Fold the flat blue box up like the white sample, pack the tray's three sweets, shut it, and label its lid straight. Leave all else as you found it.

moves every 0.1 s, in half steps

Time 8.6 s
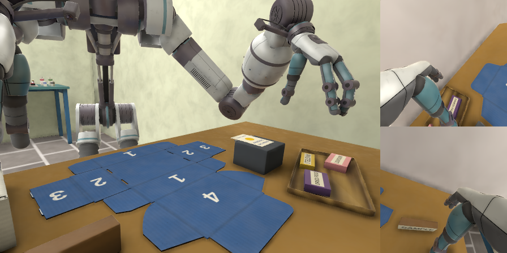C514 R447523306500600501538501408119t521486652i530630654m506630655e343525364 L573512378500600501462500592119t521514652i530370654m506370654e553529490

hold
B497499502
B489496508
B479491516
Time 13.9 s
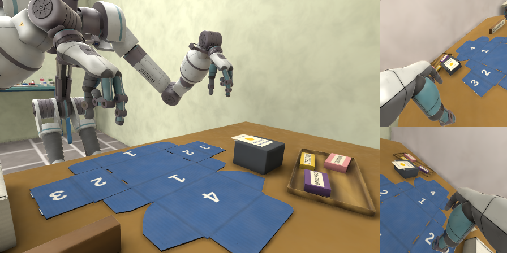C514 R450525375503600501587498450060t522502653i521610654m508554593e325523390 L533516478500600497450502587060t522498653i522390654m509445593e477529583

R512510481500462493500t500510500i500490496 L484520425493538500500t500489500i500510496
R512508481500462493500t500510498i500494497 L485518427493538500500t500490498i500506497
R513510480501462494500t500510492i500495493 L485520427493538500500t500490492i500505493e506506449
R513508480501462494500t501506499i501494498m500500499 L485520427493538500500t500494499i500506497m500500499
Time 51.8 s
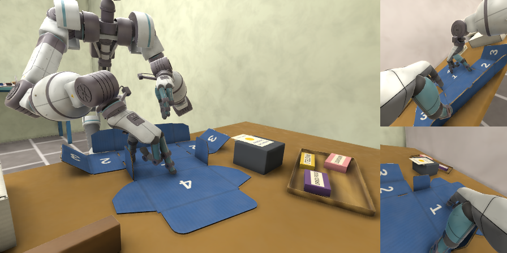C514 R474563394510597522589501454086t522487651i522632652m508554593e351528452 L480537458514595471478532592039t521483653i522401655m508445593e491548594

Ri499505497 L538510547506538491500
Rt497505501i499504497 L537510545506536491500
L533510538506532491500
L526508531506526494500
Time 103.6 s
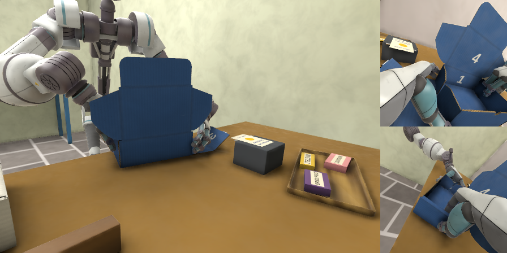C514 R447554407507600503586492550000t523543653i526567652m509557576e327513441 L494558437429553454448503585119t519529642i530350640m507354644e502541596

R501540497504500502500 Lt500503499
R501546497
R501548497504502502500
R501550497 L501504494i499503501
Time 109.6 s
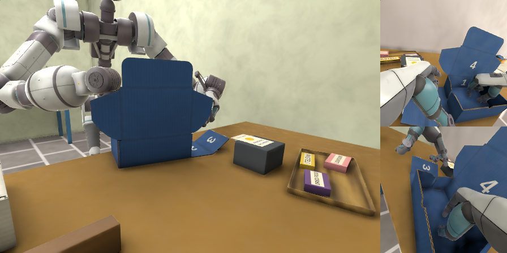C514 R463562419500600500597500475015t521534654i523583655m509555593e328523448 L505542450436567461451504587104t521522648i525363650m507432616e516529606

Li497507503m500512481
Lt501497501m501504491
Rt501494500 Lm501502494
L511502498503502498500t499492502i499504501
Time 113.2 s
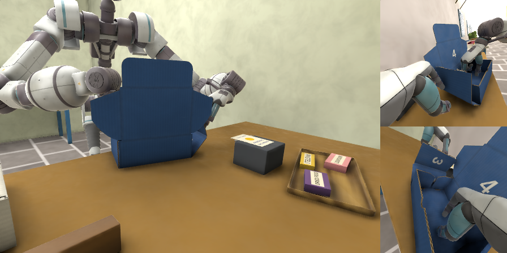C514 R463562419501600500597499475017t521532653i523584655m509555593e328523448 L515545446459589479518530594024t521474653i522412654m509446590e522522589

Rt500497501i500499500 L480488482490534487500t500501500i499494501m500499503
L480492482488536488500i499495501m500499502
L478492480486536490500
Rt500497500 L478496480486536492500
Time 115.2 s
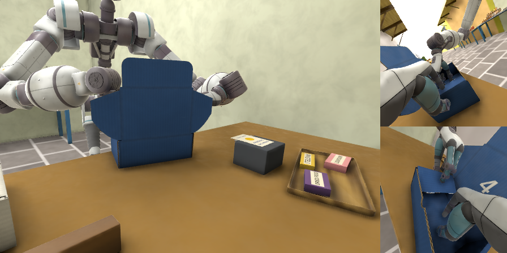C514 R463562419501600500597499475016t521533653i523583655m509555593e328523448 L496547435465592483583539541017t522467652i522414654m509446588e516520558

L503520498503500493500t500499500i500503500
L503518498503500493500t500497500i500504500m500499498
Ri500497499 L503516498504500495500i500504500m500499499
L502514496504500495500t500497500
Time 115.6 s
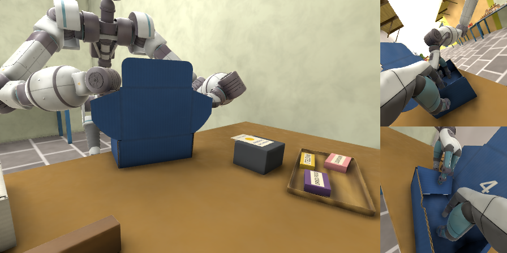C514 R463562419501600500597499475016t521533654i523583655m509555593e328523448 L496550435469594485584535541014t522465652i523416654m509445585e517520558

hold
Lt500497500i501505499
Ri500500499 Lt500497499i501506499
R502504496500500500500i500501500 Lt500496499i501507499m500500499
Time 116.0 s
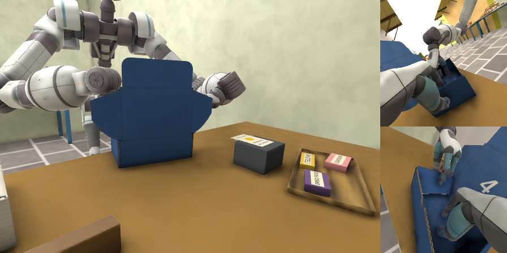C514 R463562419500600500597500475014t521533653i523581654m509555593e328523448 L496550435470594485585533542010t522462652i523417654m509445585e517520557

Lt500496499i501508499m500500498
Ri500502501 Lt500495499i501508498m500500497
R498504501t500500499 Lt500494499i501508498m500499497
L500500500t500493499i501508498
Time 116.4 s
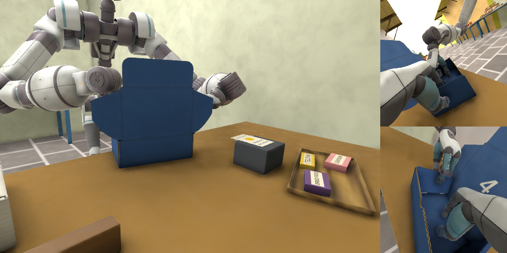C514 R463562418500600500597500475016t522532654i523583655m509555593e329523448 L497551435470594486585533542006t522460652i523421654m509445582e517520557

Lm500499498
R498512501i499501500 L497502499t500493498i501508498m500500498
R494524501499500498500t499501500 L496506500501500497500t500492498
R494528501t500501500
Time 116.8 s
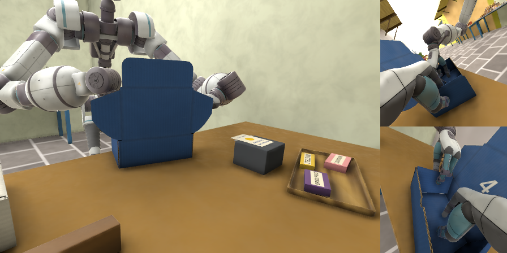C514 R463562418501600500597499475016t521532653i523582655m509555593e328523449 L496551435471595486585532542006t522459652i524422654m509444579e517520557

L496506500t501492498
R497528499 L497508499502502499500t502491498
R497528499500500500500
Rt500500501 Lt503491498
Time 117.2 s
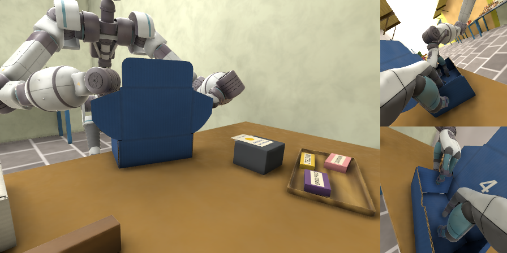C514 R463562418501600499597498475016t521533653i523584655m509555593e328523449 L496551435472595486585531542005t521459652i524423654m509445579e517520557

hold
Rt500499501
L498510497
L499514498503500498500
L499518498504500495500
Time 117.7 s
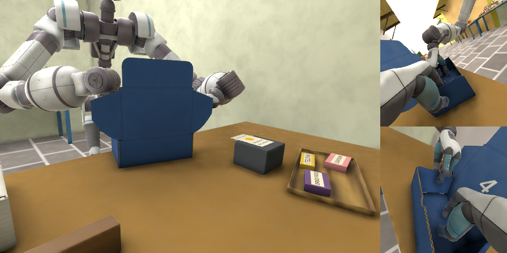C514 R463562419501600499597499475015t521534653i523584655m509555593e328523449 L496551435473595486586530542005t521459652i524422654m509445579e517519557

Rt501498501 L499524498505500492500
L499528498505500492500
L499532498505500490500
Rt501497502i500499500 L499534498507500489500
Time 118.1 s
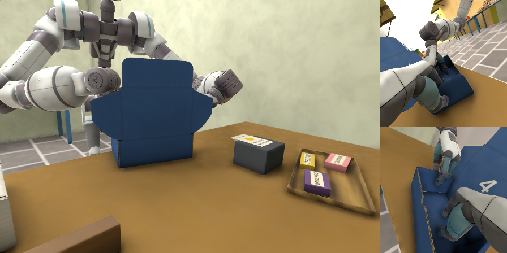C514 R463562419501600499597499475015t521534653i523584655m509555593e328523449 L496552435478597488587525543004t521457652i524422654m509444579e517519557

Rt501496502 L499532498507502489500t501494498i501509498
Ri500498500 L499536498508502490500
Rt501494501i500499500 L499538498508500490500
L500540500508500490500
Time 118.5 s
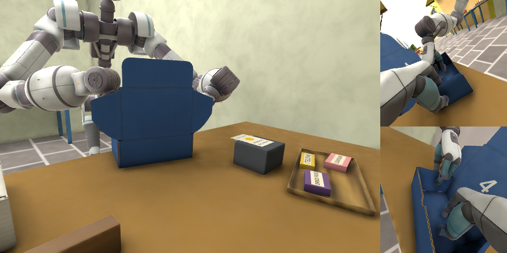C514 R462562419501600499597499475013t521535653i523583655m509555593e328523449 L496553435486599491589516543002t522457651i524424653m509444576e518517555

Rt501493501 L500542500508500490500
Ri500501500 L502542499507500493500
Rt501492501 L502544499509500495500
L503546501507500496500
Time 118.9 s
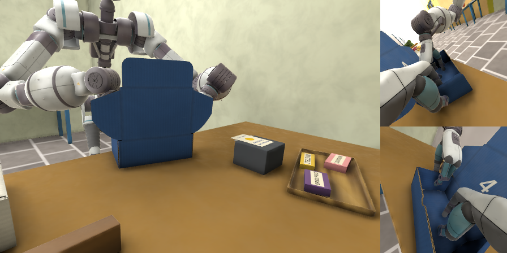C514 R462562419501600499597499475014t521535653i523583655m509555593e328523449 L496553435492600494590510543001t522457651i524426653m509444575e519516554

Rt501491502 L503548501507500496500
L503548501
Rt501491502 L503548501506500499500
Rt501490502
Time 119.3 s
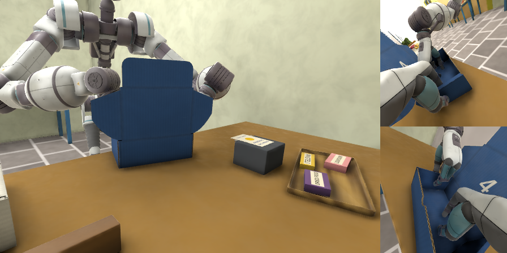C514 R462562419501600499597499475014t521535653i523583655m509555593e328523449 L496554435496600495590506543001t522457651i525429652m509444574e519515554

L504546502m500500504
Rt502489502
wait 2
Rt502488502
L504548502506500501500
L504550502
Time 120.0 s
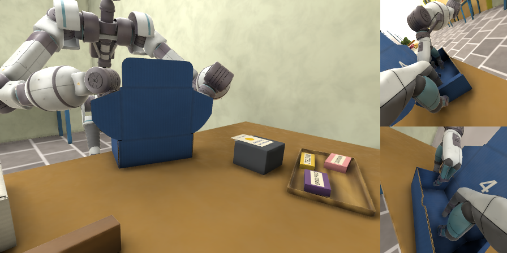C514 R462562419501600499597499475014t521534653i523583655m509555593e328523449 L496554435497600495590505543001t522457651i525429652m509444574e519515554

Rt501487502 L504552502
L504554502507498500500t500494499
L504556502
R499530498t502486502
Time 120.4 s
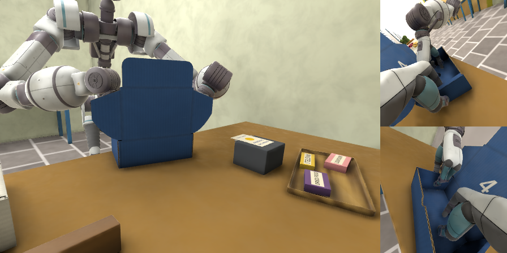C514 R463562419501600499597499475014t521534653i523583655m509555593e328523449 L496554435499600496590503544001t522458652i525429652m509444573e519515553

hold
hold
Rt502485502 L507548503506500506500t501491497i501504499m500500506
L507540503504500507500t502482494i502512496
L507530503504500510500t503478492i503516494
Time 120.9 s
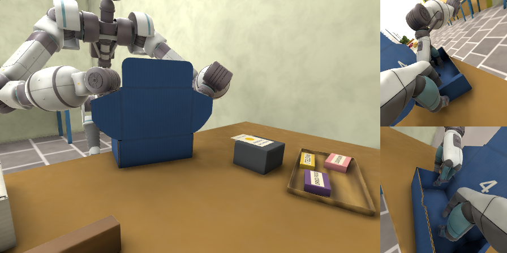C514 R463562419501600499597499475015t521534653i523583655m509555593e328523449 L496554435498600496590503544000t522458652i525430652m509444573e519515553

Rt502485502 L505518504502500511500t502476492i503517493
L504508502502500511500i503517493
L504498502501500509500t503476491i503518493
L503496501500500507500t503475491m500501503
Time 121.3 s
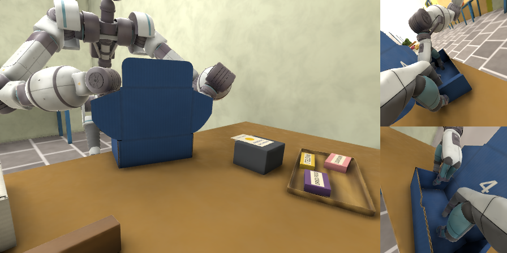C514 R463562418501600499597499475017t522532653i523583655m509555593e328523448 L496554435493600495590508543000t521456652i525432652m509443576e519516554

L502494499i503518493
L502496499500498504500t503475491i503520492
Li504521491
Rt500488502 L500498500502500503500t503474490
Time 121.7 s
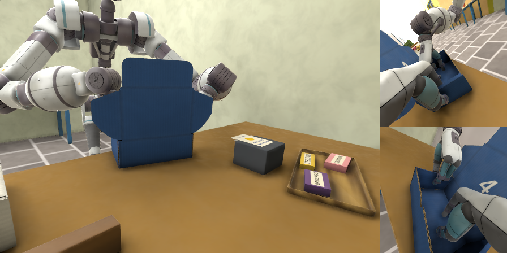C514 R463562418501600499597499475018t522531653i523583655m509555593e328523448 L497553435491599494589510544000t521455652i525432653m509443578e519516555

Rt500489502
hold
hold
hold
Rt499490502i499500500 L502504499
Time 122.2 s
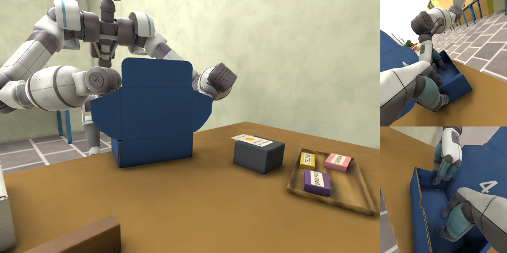C514 R463562418501600500597499475018t522531654i523583655m509555593e328523448 L496553435491599495589511544000t522455652i527432653m509443578e519516555

L501508497503500501500
Rt499491501 L499512498502500499500
L499518498503500498500
Ri500499500 L499524498
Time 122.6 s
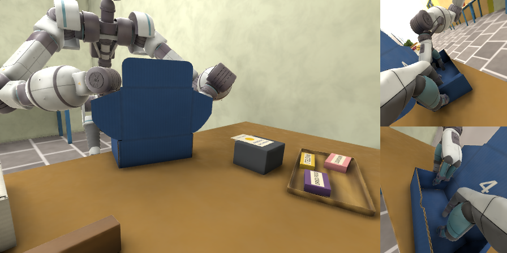C514 R463562418501600500597499475017t522532654i523583655m509555593e328523448 L496553435492600494589510544000t522455652i527432653m509444577e519516555

Ri500499500 L499532498
Ri500499500 L500538500504500500500
Rt500491502i500500499 L500544500
Ri500500499 L500548500504500500500
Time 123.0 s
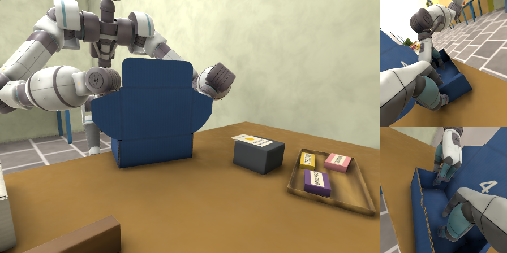C514 R463562419501600499597499475016t521533653i523583655m509555593e328523449 L496554435494600495589508544000t522455652i527432653m509443576e519516554

Ri500501500 L500550500
hold
Ri500500501 L499550498506502501500
Rt501489501
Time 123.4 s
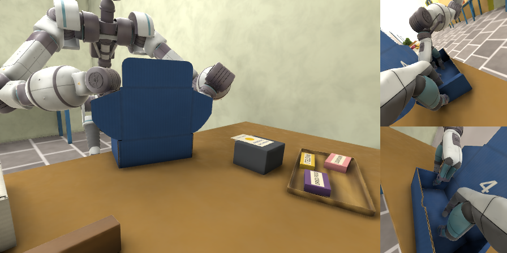C514 R463562419501600499597499475015t520534653i523584655m509555593e328523449 L496554435495600495590507544000t522455652i527432653m509443576e519516554

Rt502488501
hold
hold
Rt502489502 L500552500504500502500
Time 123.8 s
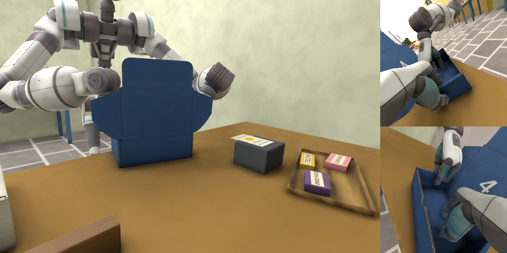C514 R463562419502600499597498475016t520533653i523583655m509555593e328523449 L496554435495600495590507544000t522455652i527432653m509443576e519516554

hold
Rt503489502i500500499 L499554498504500500500
L499556498
Rt503489502 L499558498507500500500
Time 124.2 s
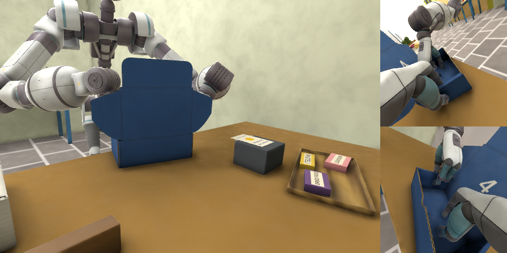C514 R463562419501600499597498475015t521533653i523583654m509555593e328523449 L496554435496600495590506544000t522455652i527432653m509443576e519516554

L500560500
hold
Ri500500501
Rt504489503
hold
Rt504487502i500502500 Lt501480493i501516493m500501502
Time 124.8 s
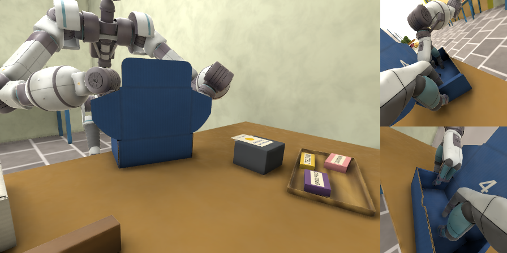C514 R463562419501600499597499475015t521534653i523583655m509555593e328523449 L496554435497600496590505544000t522455652i527432653m509443576e519515553

R499528498 L500556500t500493498i500506498m500500501
R499526498 L500550500t500501500i501500500
R499522498t504486502 L502542499503502501500i501499501
R497518499 L503530501i500498500
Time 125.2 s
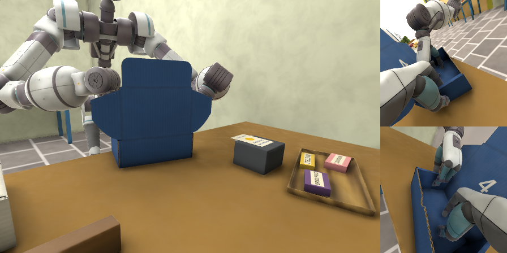C514 R463562419501600499597499475016t522533653i523585655m509555593e328523448 L496555435497600497590504544001t522459653i527432653m509443574e519516553

R497514502t503486502 L503520501504500502500t500498499i500498500m500500502
R497510502 L503514501t500501499i500495500m500500504
R498508501t501489501 L503506501t500506500i499491501m500501506e504494502
R497502502t500492501 L501496502t500510500i497488501m499501511
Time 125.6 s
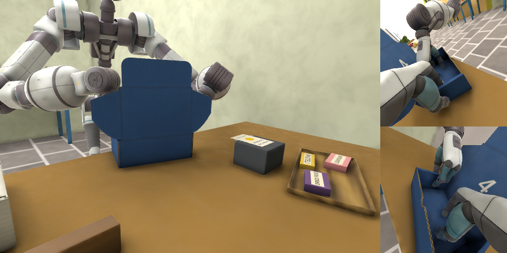C514 R462561419501600499597499475024t524525654i523585655m509555593e328523448 L496554435497600497590504544006t522461652i526426653m509444576e519515553

R496486505t499496500 L500480504t500508501i497491501m499501517
R497464507t499500500 L495464508i498494501m499500512
R495438508t498508499 L497442514500498500500m500500509
R493426511t498510499 L500434519500496500500i499498500m500500503
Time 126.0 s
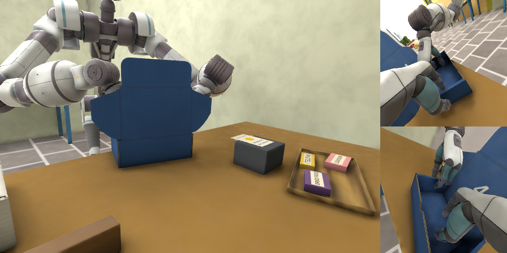C514 R462554420501600499597498475026t523523655i523585655m509555593e327522447 L496547436496600498590504544018t522469653i524416655m508445592e521513554

R489422509502496499500 L516440526499490498500t500504500i499495500m500501501
R485426507502490499500t499501499i499503500 L531454530498484497500t499507500i498492500
R479436501501484497500t500498499 L548472536496474493500t500510500i499490500
R478440499500480496500i499503500 L559484539493468493500t500511500i499490500
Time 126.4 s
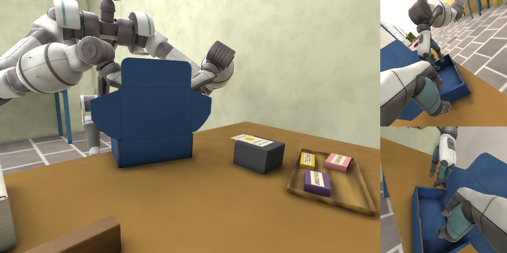C514 R459538421503600499598497481022t521529653i522587655m509555593e325516443 L502535442500600495584502554028t521475653i522408655m508446593e527510562

R472448493501474494500 L567494541493466493500t500511500i499489500
R469454491501468494500 L571494539495464491500t500510500i499491500
R463458485500464493500 L572496533495464491500t500506500
R463460485502462492500 L573498528496464493500
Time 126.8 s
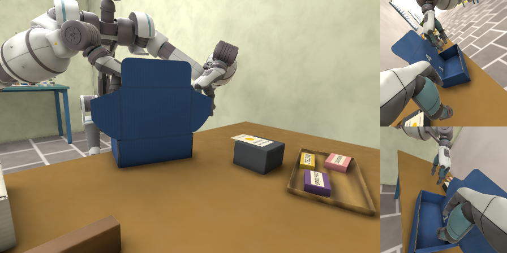C514 R453527420508600499600492502023t521528653i522588655m509555593e319510440 L517533450508599492568501574046t521487653i521397655m508446593e531508578

R463462485502462492500 L573500523497464495500
R464460484502462492500 L575500519497462495500
R466462483500462493500 L577500514498462497500
R468462482500462493500 L576500509499462498500
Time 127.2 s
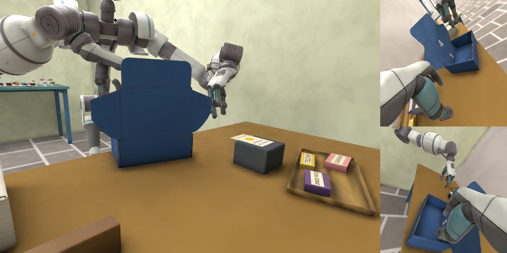C514 R446518417515599502595485529023t521528653i522588655m509555593e315505438 L532533454513599493546501589047t521488653i521396655m508446593e533506587

R472466485502462492500 L578502504501462497500e508488516
R475470482502462492500 L577504502501462497500
R482474483500462493500 L577500499499462498500
R487476482500462493500 L578502501500462500500
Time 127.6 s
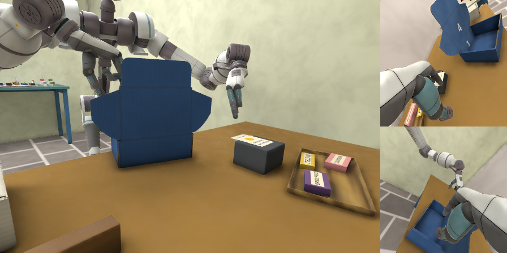C514 R441511414520598506582480553023t521528653i522588655m509555593e317502436 L548532454515599497520500598047t521488653i521396655m508446593e535504589

R490482483500462493500 L578502501500460500500
R493484481500462493500e534482483 L578502501500460500500
R497488480500462493500 L577500499501462497500
R499488479500462493500 L578500501501462497500
